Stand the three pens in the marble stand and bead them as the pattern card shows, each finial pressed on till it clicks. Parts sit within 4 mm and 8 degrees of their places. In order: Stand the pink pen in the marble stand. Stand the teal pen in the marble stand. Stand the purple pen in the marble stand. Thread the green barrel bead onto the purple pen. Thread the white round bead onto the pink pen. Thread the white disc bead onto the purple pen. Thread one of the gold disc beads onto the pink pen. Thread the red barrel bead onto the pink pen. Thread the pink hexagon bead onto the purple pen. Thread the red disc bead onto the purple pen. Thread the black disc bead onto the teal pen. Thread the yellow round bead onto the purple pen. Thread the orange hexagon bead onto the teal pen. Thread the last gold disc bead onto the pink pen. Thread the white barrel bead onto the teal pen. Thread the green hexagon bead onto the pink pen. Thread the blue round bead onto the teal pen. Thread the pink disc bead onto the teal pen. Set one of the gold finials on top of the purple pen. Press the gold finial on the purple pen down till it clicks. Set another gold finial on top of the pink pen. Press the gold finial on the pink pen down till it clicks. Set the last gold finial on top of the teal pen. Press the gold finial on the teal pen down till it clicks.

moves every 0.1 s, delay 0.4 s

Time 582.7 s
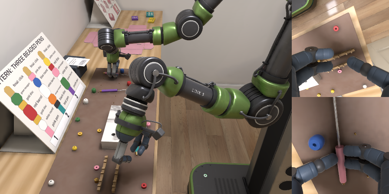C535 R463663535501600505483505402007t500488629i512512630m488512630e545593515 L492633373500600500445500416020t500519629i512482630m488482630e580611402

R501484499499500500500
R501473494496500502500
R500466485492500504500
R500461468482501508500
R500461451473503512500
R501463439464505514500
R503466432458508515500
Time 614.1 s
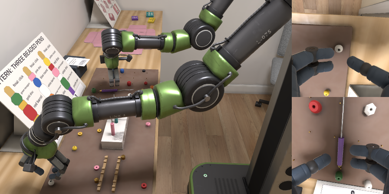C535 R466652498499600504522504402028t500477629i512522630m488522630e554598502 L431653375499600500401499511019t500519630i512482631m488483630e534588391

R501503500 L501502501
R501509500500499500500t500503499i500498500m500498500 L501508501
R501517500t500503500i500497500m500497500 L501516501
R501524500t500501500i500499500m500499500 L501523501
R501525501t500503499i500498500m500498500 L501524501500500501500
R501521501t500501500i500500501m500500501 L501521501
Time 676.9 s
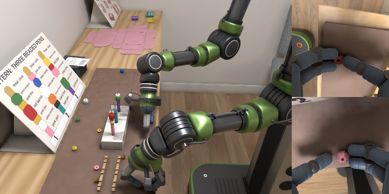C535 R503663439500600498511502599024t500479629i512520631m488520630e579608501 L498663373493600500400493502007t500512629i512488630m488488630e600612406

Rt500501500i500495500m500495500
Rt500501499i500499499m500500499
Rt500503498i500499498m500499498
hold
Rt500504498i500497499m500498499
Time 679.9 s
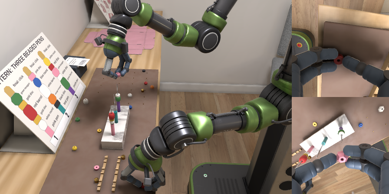C535 R477616449500600500551500586011t500486629i512513631m488514631e557598495 L498663373493600500400493502007t500512629i512488630m488488630e600612406

R496519505
R497520505
R499517503
R500513502
R501508501
hold
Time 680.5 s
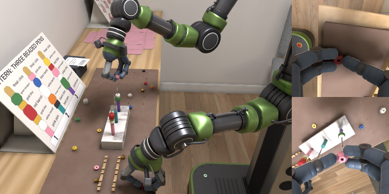C535 R475620450500600500551500586011t500486629i512513631m488514631e557599496 L498663373493600500400493502007t500512629i512488630m488488630e600612406

Rm500497498
hold
hold
R501508501
R502517501
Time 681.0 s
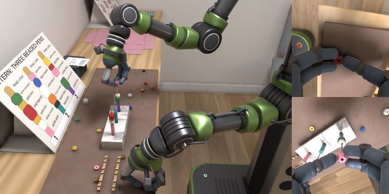C535 R475624450500600500551500586011t500486629i512513631m488514631e558599496 L498663373493600500400493502007t500512629i512488630m488488630e600612406

R502526501
R501526501
R501519501
R501510501
hold
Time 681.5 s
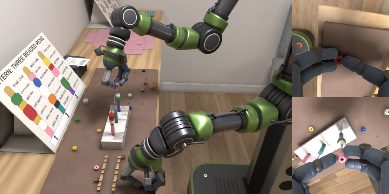C535 R475628450500600500551500586010t500486629i512513631m488514630e560600497 L498663373493600500400493502007t500512629i512488630m488488630e600612406

hold
hold
Rm500498499 L501492500
R501498500t500501500i500499500m500499500 L501482502
R501491500t500499500i500501500m500501500 L499469509500502500500
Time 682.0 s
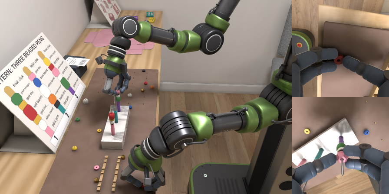C535 R475634450500600500551500586010t500486629i512513631m488514630e561601497 L498663373493600500400493502007t500512629i512488630m488488630e600612406

R501481501t500498500i500502500m500502500 L496459519501505500500
R501469502t500496500i500504500m500504500 L491451535501510499500
R502462506t500495500i500505500m500505500 L487448549501514499500
R504462519t500495500i500505500 L484447560501518498500
R507468536 L482449565501520498500
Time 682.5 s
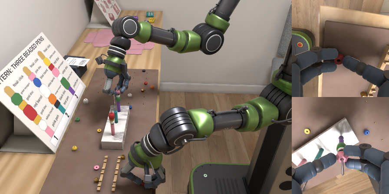C535 R475633450500600500551500586011t500485630i512513631m488514631e561601497 L498659374493600500400493503007t500512629i512488630m488488630e600612406

R512481556500501500500 L481449567500522498500
R516493570500502499500 L481449568500524498500
R520504579499506499500 L482450568500525498500m500502500
R521511581499510500500 L482450569500525499500
R522518581499513500500 L482453570500525499500
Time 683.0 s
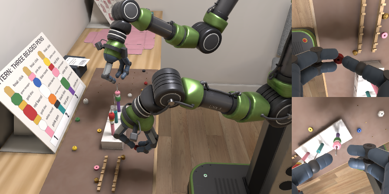C535 R476620455500600500552500586023t500479630i512519631m488519631e559600498 L493639392494600502403494522006t500511629i512488630m488488630e593612404

R523523580499515501500 L482456572500525498500
R523526578499517501500 L482464573499524498500
R524528577499518501500 L484474574499523499500
R524529577499519501500 L487490567499520499500
R524530576499519502500 L491504555499517500500
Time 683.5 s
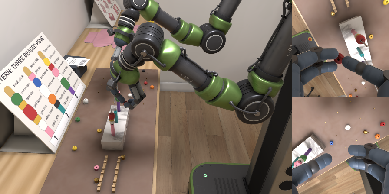C535 R482621485500600499559501581024t500479630i512520631m488520631e569606510 L484619420497600502415497553006t500511629i512488630m488489630e574610406

R523532575500518502500 L495515536500512500500
R522534572500517502500 L498519519500507500500
R519537564500515502500 L499515507
R515539551500513502500
R510537533501509501500
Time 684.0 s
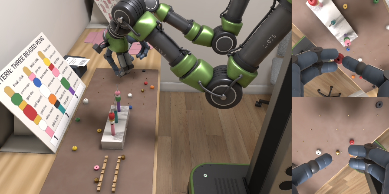C535 R491633517498600496577504563024t500479630i512520631m488520631e585611518 L477610448500600500436500576006t500511629i512488630m488489630e558604415

R505531517501506501500 L501500499
R502519506
R501509501
hold
R501500499
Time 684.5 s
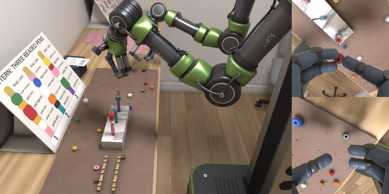C535 R498648542494600495589507546024t500479630i512520631m488520631e594612519 L476616453500600500440500580006t500511629i512488630m488489630e558604416

hold
hold
hold
hold
R500499499 L501499498
hold
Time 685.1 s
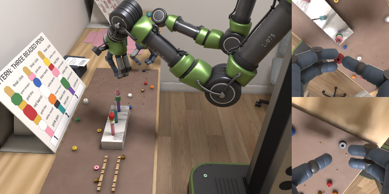C535 R498653544494600496590507544024t500479630i512520631m488520631e595612518 L476616453500600500440500580006t500511629i512488630m488489630e558604416

hold
R501499499 L501500499
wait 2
R501505499t500502499i500498499m500499499 L500503499493500494500
R501512499501499500500t500503498i500497498m500498499 L498507498485500488500
R501521500t500501500i500499500m500499500 L496511498477500482500
R500525500t500502499i500498499m500498499 L496513498475500481500
R501523500m500498500 L497514499481500485500
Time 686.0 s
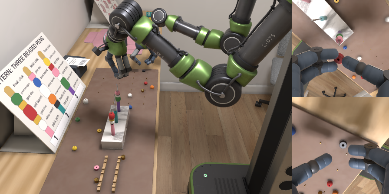C535 R498653543494600496590507544024t500479630i512520631m488520631e595612518 L476616452500600500440500580006t500511629i512488630m488489630e558604416

R501518499t500499500i500500501m500501500 L500513499
Rt500501500i500499500m500499500 L501512499
Rt500502500 L502510498
R501500499
Rt500500501i500501500m500500501
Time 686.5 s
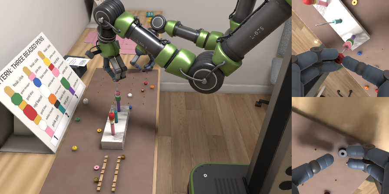C535 R498661543494600497589507545019t500481628i512517630m488517630e596612518 L475621451522594473444535575006t500511629i512488630m488489630e547597423

hold
hold
hold
Rt500504500i500496500m500496500 L501505500
Rt500505500m500495500 L500511500
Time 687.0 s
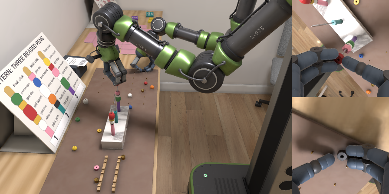C535 R498663543494600497589507545018t500482629i512517630m488517630e596612518 L475624451523593471445537575006t500511629i512488630m488489630e547597424

Ri500496500m500495500 L500517500
Rt500505500i500496500m500495500 L500517500
Rt500505500i500496500m500495500 L501512499
Rt500502500i500500501m500495500 L501507499
Ri500499499m500499499 L501502499
Rt500501498m500499498
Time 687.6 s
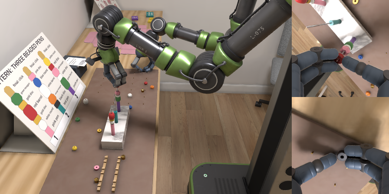C535 R498663543494600497589507545010t500487629i512514630m488513631e596612518 L475628451523593471445537575006t500511629i512488630m488489630e548597424

Rt500502498
hold
hold
R501492500 Li500501500m500501499
R501483498 L501498500i500501500
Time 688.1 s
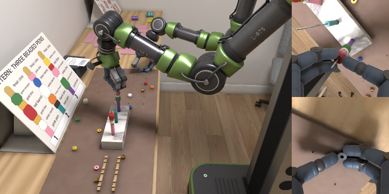C535 R498663543494600497589507545007t500488629i512513630m488511631e596612518 L475631451523593471445537575006t500511629i512488630m488489630e549598423

R499471491 L501490500t500501500i500499500m500499500
R496462480 L500480499t500503500i500497500m500497500
R492456463 L498470494t500504500i500496500m500496500
R488453448500499499500 L495467486t500506500i500495500m500495500
R485454436500496499500 L486471469m500496500
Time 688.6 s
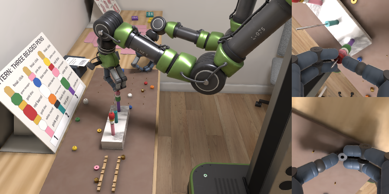C535 R498661543494600497589507545007t500489629i512513630m488511630e596612518 L475631451523593471445537575006t500511629i512488630m488489630e549598423

R483455430501494498500 L478481451
R482458427501492497500 L471497435503499501500
R482459426501491497500 L468511427506498503500
R482460426501490497500 L469524422512495508500
R482460426501490497500 L472530421516491513500
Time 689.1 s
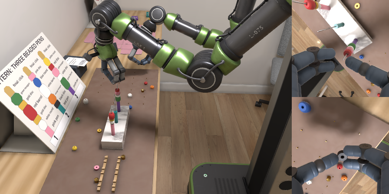C535 R494645529494600497589506546006t500489629i512513630m488511630e594612517 L473620448523593471445537575016t500517629i512484630m488484630e545595423

R483461426501490497500 L475530422517489517500
R484462425501490498500 L478527426516488518500
R484464425501491499500 L482519439511490515500
R484466424500491500500 L487511456507493511500
R485469423500492500500t500500501i500498499m500499500 L493504475
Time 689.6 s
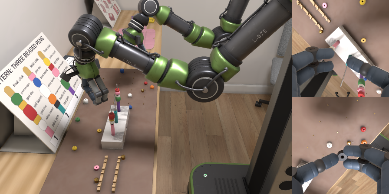C535 R486627496499600500582501558006t500489629i512513630m488511630e577609512 L460626416516598486438521575019t500518629i512483630m488483630e544597405

R486473422500493500500
R488479421499494500500
R490486422499494501500t500501500i500498499
R492498430
R495510443499497501500
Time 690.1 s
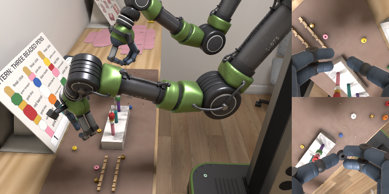C535 R479613464500600501574499568006t500489629i512513630m488510630e561601499 L453633396500600500428500569019t500518629i512483630m488483630e548599397

R497518464
R499521482
R501516494t500501499
hold
hold
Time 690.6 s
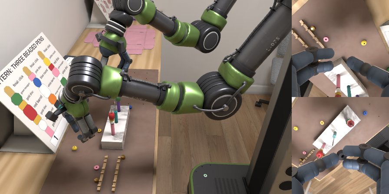C535 R476610437500600501569499572005t500489629i512512630m488510630e555594487 L453633395500600500428500569019t500518629i512483630m488483630e549599397

R501500501
Ri500497499
hold
hold
hold
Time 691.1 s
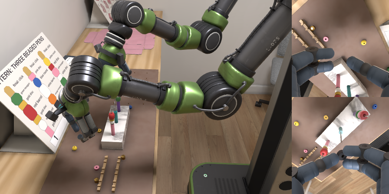C535 R476616432500600501569499572005t500490629i512512630m488510630e556594486 L453633395500600500428500569019t500518629i512483630m488483630e549599397

R501499503 L501499502
L501499503
hold
hold
hold
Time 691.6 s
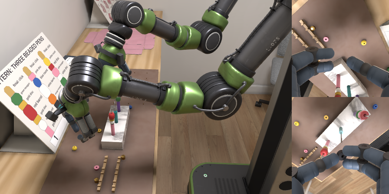C535 R475616432500600501569500572004t500489629i512512630m488510630e556594486 L453633395500600500428500569019t500518629i512483630m488483630e549599397

hold
R500502501507500493500
R498506502514500485500
R496508502521500477500
R495510502525500474500
R497510502523500476500
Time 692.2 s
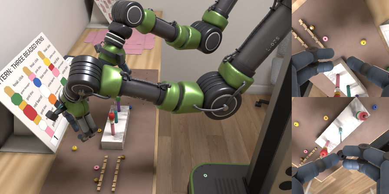C535 R475616433500600501569499572004t500489629i512512630m488510630e555594486 L453633396500600500428500569019t500518629i512483630m488483630e549599397

R500511502516500484500
R502512503508500492500 L502498501
R502512503
R501509502
R501505501
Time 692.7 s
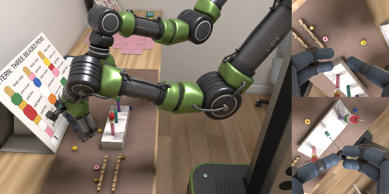C535 R474620433527592527564462567004t500489629i512512630m488510630e542579476 L453633396500600500428500569019t500518629i512483630m488483630e549599397

hold
hold
hold
hold
R501508502
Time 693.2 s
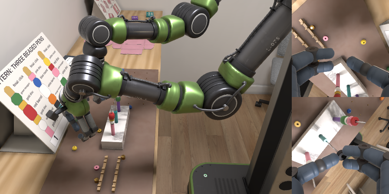C535 R474624434534588533560453564004t500489629i512512630m488510630e539574474 L453633396500600499428500569019t500518629i512483630m488483630e549599397

R501518502
R501531502
R502538501
R502538501
R502532501
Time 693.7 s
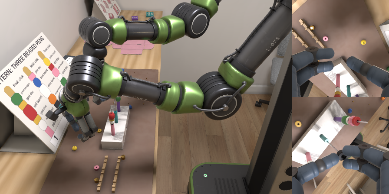C535 R474625434533588533561453564004t500489629i512512630m488510630e539574474 L453633396500600500428500569019t500518629i512483630m488483630e549599397

R501520501
hold
hold
hold
R502499502
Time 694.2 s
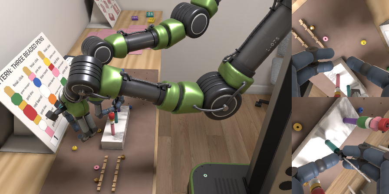C535 R474640434534588533560452564004t500489629i512512630m488510630e539574474 L453633396500600500428500569019t500518629i512483630m488483630e549599397

hold
hold
hold
Ri500499499
Ri500499500
Rt500498500i500502500m500502500
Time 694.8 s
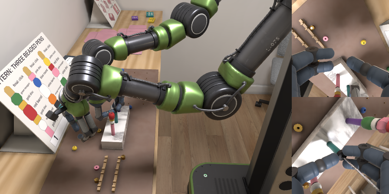C535 R474641434534588533561453564004t500489629i512512630m488510630e539574474 L453633396500600500428500569019t500518629i512483630m488483630e549599397

Rt500497500i500503500m500503500
Rt500495500i500504500m500505500
Rt500492500i500507500m500508500
Rt500493500
Rt500495501
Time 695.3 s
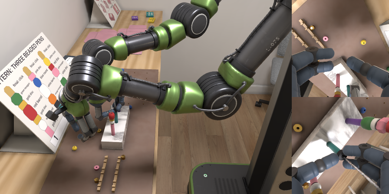C535 R474641434534588533561453564006t500489629i512513631m488511630e539574474 L453633396500600500428500569019t500518629i512483630m488483630e549599397

Rm500503501
hold
R501495501t500499500
R501487501
R501474501 L501495501
R502460501 L501489501
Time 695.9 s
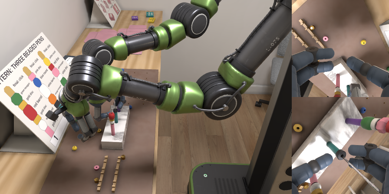C535 R474641434534588533561453564023t500480630i512520631m488520631e539574474 L453633396500600500428500569019t500518629i512483630m488483630e549599397

R502451502 L498482504500499500500
R503449505 L494479510500497500500
R507454514 L488484518500494500500
R511464527500499499500 L481494526501491499500
R518478543498497498500 L477512531501488499500
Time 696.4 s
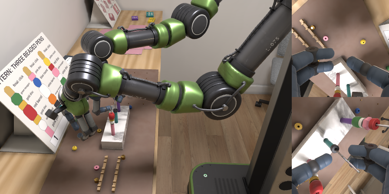C535 R474630434533588533561453564024t500479629i512520631m488520631e540575474 L453630396500600500428500569019t500518629i512483630m488483630e548599397

R525492558494495498500 L476532532501485500500
R531506568490492498500 L479549528500483501500
R535516573487489499500 L485560520500483503500
R536523572485487501500 L492557511500487503500
R537528571484485504500 L497546505500492503500
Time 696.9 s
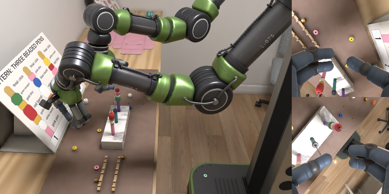C535 R478617446533589531559455567024t500479629i512520631m488520631e543583481 L445631405501600501419501559019t500518629i512483630m488483630e543596401

R538532569483484507500 L500529501500496502500
R539534568483484510500 L501515501
R539536566484484513500
R538538564486485516500
R534541558488487516500
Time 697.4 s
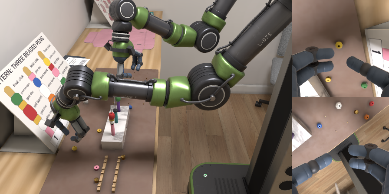C535 R492626474525595517546472584024t500479629i512520631m488520631e562602503 L441651410499600501411499545019t500518629i512483630m488483630e544597404

R528543547491490514500
R520541533495494509500
R511535518498497505500
R505525508
R502514502
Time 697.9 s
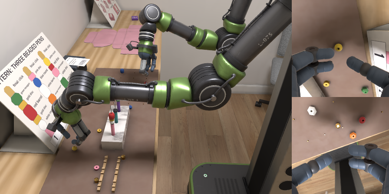C535 R505642499504600500530499595024t500479629i512520631m488520631e591612515 L441652411498600501410498544019t500518629i512483630m488483630e544597404

hold
hold
hold
hold
hold
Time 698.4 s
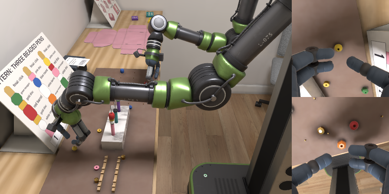C535 R508652504499600498528502596024t500479629i512520631m488520631e598612515 L441653410498600501410498544019t500518629i512483630m488483630e544597404

L501500499
R500500499
hold
L501499499
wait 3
R501506500 L501505500
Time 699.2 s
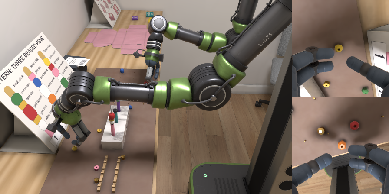C535 R508652504499600499528502596024t500479629i512520631m488520631e598612515 L441653410498600501410498544019t500518629i512483630m488483630e544597404

R501513500 L500512501
R501521500 L501521501
R501525500 L501525501
R501523500 L501523501
R502518500 L501517500
R502511500 L501509500
L501504500
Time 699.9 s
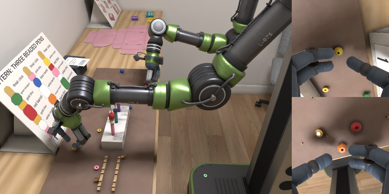C535 R508658503499600499528502596024t500479629i512520631m488520631e599612515 L441658410499600501410498544019t500518629i512483630m488483630e544596404

hold
hold
hold
Lt500496500i500504500m500504500
Li500505500m500505500
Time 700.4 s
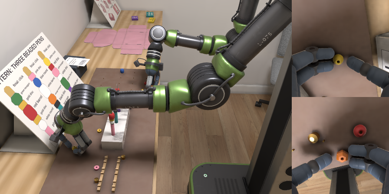C535 R508663503499600499528502596024t500479629i512520631m488520631e599612515 L441663410498600501410498544019t500518629i512483630m488483630e543596404

Lt500496500m500505500
Lt500496500i500505500m500505500
Lt500496500i500505500m500505500
Lt500495500i500505500m500505500
Lt500499500i500500499m500501500
Lt500498498i500501499m500501498
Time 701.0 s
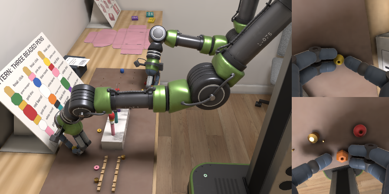C535 R508663503499600499528502596024t500479629i512520631m488520631e599612515 L440663410498600501410498544010t500514629i512487630m488487630e543596404

hold
Lt500496498i500503499m500503498
Lt500497499m500503499
hold
hold
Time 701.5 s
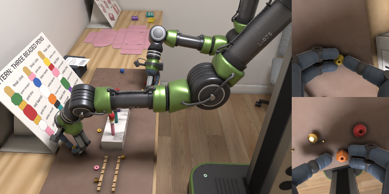C535 R508663503499600498528502596024t500479629i512520631m488520631e599612515 L441663410498600501410498544006t500512629i512489630m488489630e543596404

Rt500505500i500495500m500495500 L501492500
L502484501
Rt500505500i500495500m500495500 L504470504
Rt500505500i500495500m500495500 L508458510
Rt500505500i500495500m500495500 L516447520500502500500
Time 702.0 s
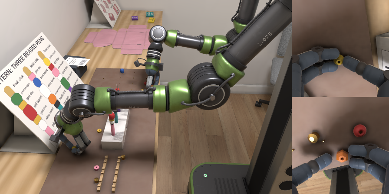C535 R508663503499600499528502596023t500480629i512519631m488519631e599612515 L441663410498600501410498544005t500512629i512490630m488490630e543596404

Rt500505500i500495500m500495500 L524442529500506500500
Rt500499500i500500499m500494500 L530439537501510499500
Ri500501499m500494499 L533439540501513499500
Rm500494499 L534439541501515499500
Rt500502499i500499500m500499499 L535440542501517499500
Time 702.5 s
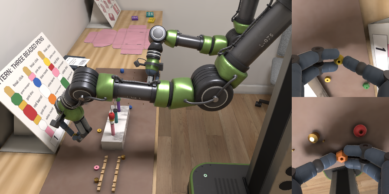C535 R508663503499600499528502596010t500486630i512513631m488513631e599612515 L443649414498600501411498545005t500512629i512490630m488490630e546598405

Rt500505498i500497499m500499499 L537442543500518499500
L540446545500518499500
L543455546499517499500
Rt500502499 L544468546499516499500
L540486541498514499500
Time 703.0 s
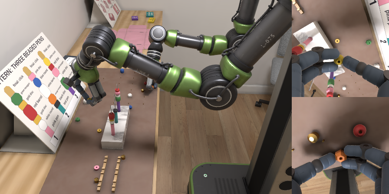C535 R508663504499600498528502596009t500485630i512514631m488509631e599612515 L458622432498600502423497563005t500512629i512490630m488490630e551601410

L533502533498511499500
L522513521499507499500
L513517511500504499500
L506513504
hold
